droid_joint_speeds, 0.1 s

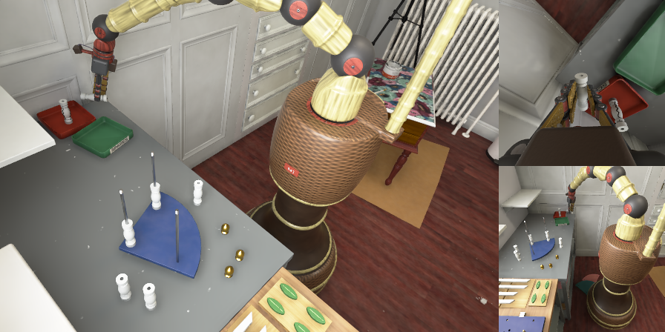R joints 58 58 19 48 0 40 166, 491 -724 835, 14 -22 -97, 69 72 -6, 23. Torso joints 249. Base. Camera 994 368 1628, -59 -41 -70, -67 73 14

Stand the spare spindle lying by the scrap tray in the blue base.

[-0.01, -0.21, 0.06, 0.17, 0.00, -0.03, 0.01, 0.99, 0.000, 0.000, 0.000, 0.00]
